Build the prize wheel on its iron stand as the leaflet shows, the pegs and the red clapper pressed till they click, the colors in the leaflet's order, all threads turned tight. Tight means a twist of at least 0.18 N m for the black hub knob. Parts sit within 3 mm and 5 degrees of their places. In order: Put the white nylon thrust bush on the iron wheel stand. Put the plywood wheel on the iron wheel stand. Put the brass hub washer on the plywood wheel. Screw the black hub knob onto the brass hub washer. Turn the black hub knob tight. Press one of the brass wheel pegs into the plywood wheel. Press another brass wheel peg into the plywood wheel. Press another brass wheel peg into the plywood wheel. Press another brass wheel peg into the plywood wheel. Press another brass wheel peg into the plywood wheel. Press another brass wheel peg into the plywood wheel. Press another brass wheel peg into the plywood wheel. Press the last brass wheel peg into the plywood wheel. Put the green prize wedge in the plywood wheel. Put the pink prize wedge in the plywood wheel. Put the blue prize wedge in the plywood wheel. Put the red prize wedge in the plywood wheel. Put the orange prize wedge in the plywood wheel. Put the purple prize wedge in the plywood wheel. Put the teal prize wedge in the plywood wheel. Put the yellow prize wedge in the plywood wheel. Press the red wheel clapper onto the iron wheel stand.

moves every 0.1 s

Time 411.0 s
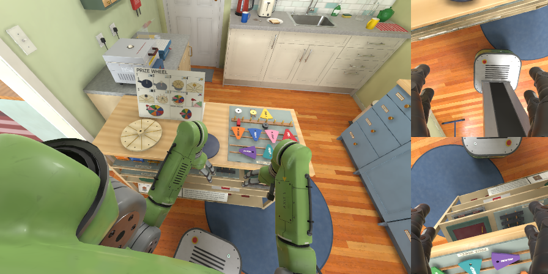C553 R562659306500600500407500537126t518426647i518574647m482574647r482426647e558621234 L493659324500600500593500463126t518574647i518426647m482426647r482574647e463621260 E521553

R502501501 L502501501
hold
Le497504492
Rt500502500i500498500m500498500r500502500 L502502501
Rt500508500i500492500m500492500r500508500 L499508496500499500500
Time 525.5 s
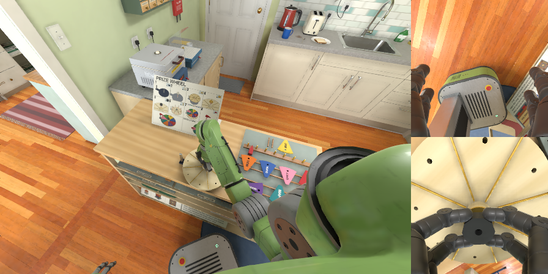C551 R507677346500600499545500411010t518485628i518511629m482512629r482487629e545630280 L398735231500600500496500600126t518574647i518426647m482426647r482574647e477649230 E480552

R501498502501557500500
R501498502500557500500t500514491i500476483m500475482r500525482
R502498502500557500500
R502498502500558500500t500512492i500478484m500476484r500524484
R502498502501557500500m500477484r500523484
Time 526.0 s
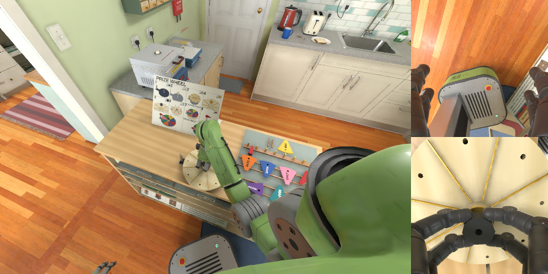C551 R507677346500600500447500415010t518485629i518511629m482512629r482487629e545634280 L398735231500600500496500600126t518574647i518426647m482426647r482574647e477649230 E480552

R502498502501557500500i500479485m500478485r500523485
R502498502500557500500t501511492
R502498502500557500500i500479486r500522485
R503498501500558500500
R503498501501558500500t499513492i500477484m500476484r500524483e493499503
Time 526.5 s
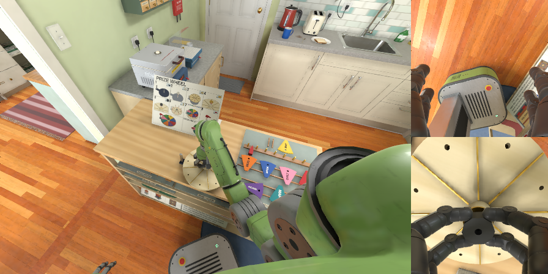C552 R507677346500600500400500503010t520485628i518511629m482512629r482486629e544639281 L399735230500600500496500600126t518574647i518426647m482426647r482574647e477649229 E480552

R503498501501558500500i500476482m500475482r500526481
R503498501500557500500t499514491m500475481e493495502 Le481504502
R503498501500557501500t500513491m500475482e493494503
R503498500500557500500i500477483m500476483r500525482e494495503
R502498500501557500500t499512492i500478484r500524483e493496503
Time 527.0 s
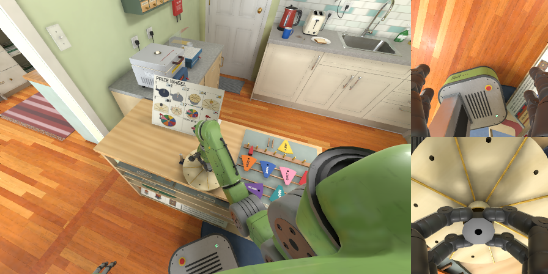C552 R507677346500600500442500581010t519486629i518511629m482512629r482487629e544639281 L399735230500600500496500600126t518574647i518426647m482426647r482574647e477649229 E480552

R502498500501558500500t499511493i500478485m500477484e493496502
R502498500501555500500
R502499500500542500500i500479485r500523483
R502499500500527501500m500478485r500523484
R502499500500513501500
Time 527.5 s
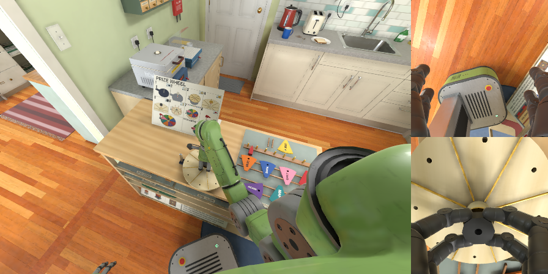C552 R507677346500600500521500598010t519485629i518511629m482512629r482486629e544640282 L398735230500600500496500600126t518574647i518426647m482426647r482574647e477649229 E480552

R501499500500504500500t500509494i500482488m500481487r500520486
Rt500510493i500480487m500479486r500522485
Rt500509495i500482489m500481488r500520487
Rt500507496i500486492m500485492r500516491
Rt500502499i500495498m500494498r500506498
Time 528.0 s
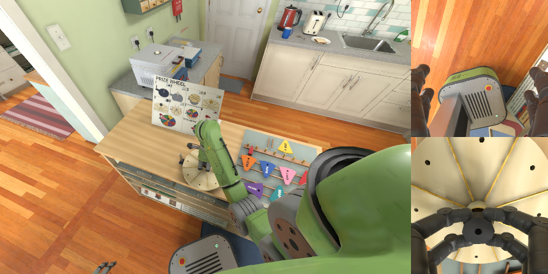C552 R506677346500600500524500597011t519485629i518511630m482512630r482486630e543640282 L398735230500600500496500600126t518574647i518426647m482426647r482574647e477649230 E480552

Rt500499500i500500499m500499500r500501500
Rt500499499i500501499m500501499r500500499
Rt500498499i500501499m500501499r500499499
Rt500498499i500502499m500502499r500499499
Rt500494500i500507499m500506499r500495499
Rt500490502i500513500m500512500r500490500
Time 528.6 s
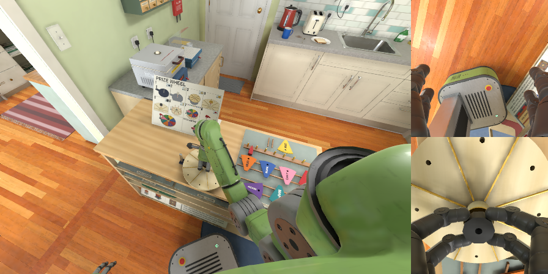C551 R506677346500600500524500597017t519482629i518515630m482515630r482483630e543640282 L398735231500600500496500600126t518574647i518426647m482426647r482574647e477649230 E480552

Rt500493501i500514500m500513500r500489500
Ri500507501m500507501
Rm500502500r500498500
Ri500499500m500499500r500501500
Ri500499500
Ri500499500m500499500
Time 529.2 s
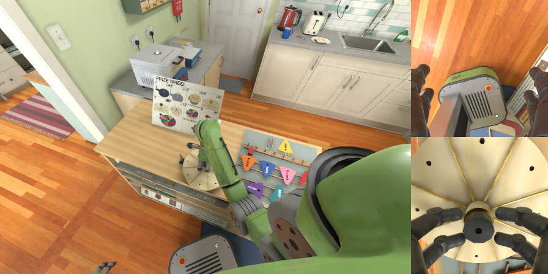C551 R506676346500600500524500597037t519474630i518526630m482526630r482474630e543640282 L398735231500600500496500600126t518574647i518426647m482426647r482574647e477649230 E480552

R502501500500499500500
R502501500500492500500
R502502500500483500500
R502502500500466500500
R501502500500452500500
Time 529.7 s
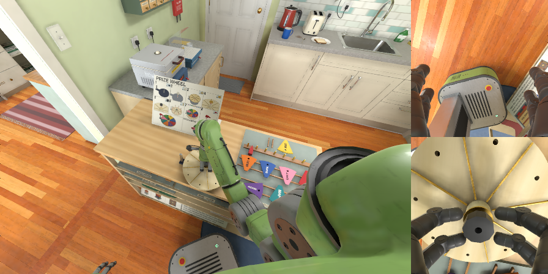C551 R507676346501600500507500600036t519474630i518526630m482526630r482474630e544639282 L398735231500600500496500600126t518574647i518426647m482426647r482574647e477649230 E480552

R502501500500444500500e495486498 Le483504502
R502501500500443500500
R502501500500443500500
R501502500500443500500
R501502500500443500500
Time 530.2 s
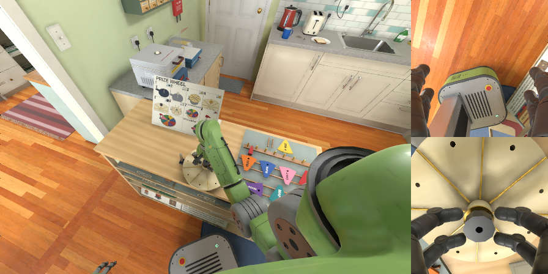C551 R506676346500600501419500559036t519474630i518526630m482526630r482474630e544634281 L398735231500600500496500600126t518574647i518426647m482426647r482574647e477650230 E480552

R502501500500443500500
R502501500500443500500
R502501500500444500500
R501501500500444499500
R501501500500443499500e495485500 Le483504502
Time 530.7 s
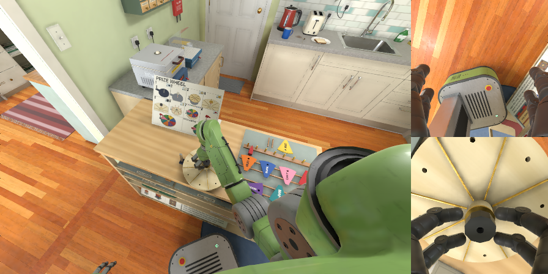C551 R507676346499600500408500461036t519474630i518526630m482526630r482474630e545630280 L398735231500600500496500600126t518574647i518426647m482426647r482574647e477650230 E480552

R501501500500443500500
R502501500500443500500
R502501500500443500500
R502501500500443500500
R502501500500443500500
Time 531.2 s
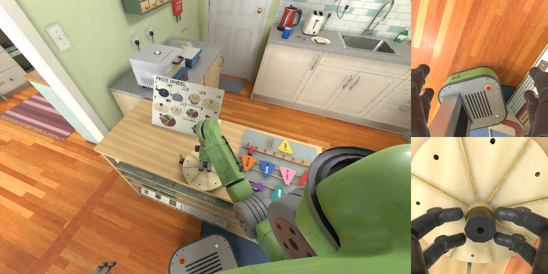C551 R506676346500600500497500400036t519474630i518526630m482526630r482474630e545625279 L398735231500600500496500600126t518574647i518426647m482426647r482574647e477650230 E480552

R502501500500443500500
R501501500500443500500
R501501500500443500500
R502501500500443500500e494496502
R502501500500443500500 Le482502502
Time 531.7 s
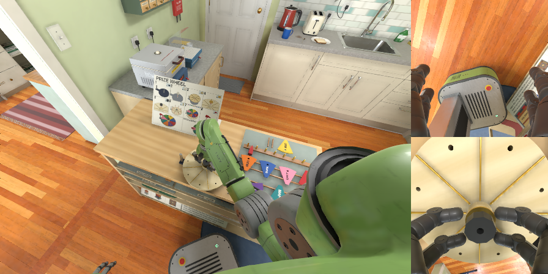C551 R506676346500600499584500446036t519474630i518526630m482526630r482474630e545621279 L398735231500600500496500600126t518574647i518426647m482426647r482574647e477650230 E480552

R502501500500443500500e494502502 Le481502502
R502501500500443500500t500502500i500497500m500497500r500502500
R502502500500443500500t500508500i500492500m500492500r500508500e494501501
R501500501500445500500t500511500i500488500m500488500r500512500
R501501500500458500500t500510500i500488500m500488500r500512500
